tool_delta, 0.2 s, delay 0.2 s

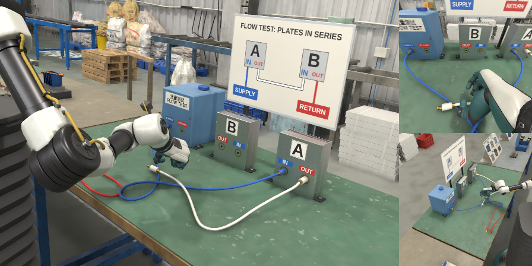R -63 475 1084, -26 83 50, 90 2 44, 15, tips 17 26 107, 17 68 108, 6 44 74, -10 40 66, -22 39 59. Base. Camera 1347, 2 33 94, 100 -7 0

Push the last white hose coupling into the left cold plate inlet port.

R482487506509500483499t500500500i500500500m500500500r500500500l500501499 B500500500
